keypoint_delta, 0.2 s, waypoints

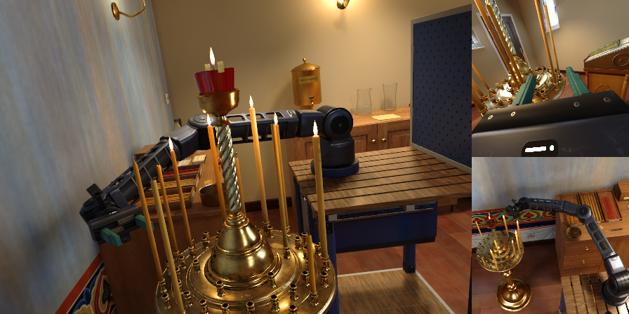R -254 298 599, 64 -9 -76, -77 0 -64, 60. Camera 478, -4 27 96, 99 14 0

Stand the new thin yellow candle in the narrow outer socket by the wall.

R487491516500500500500500499
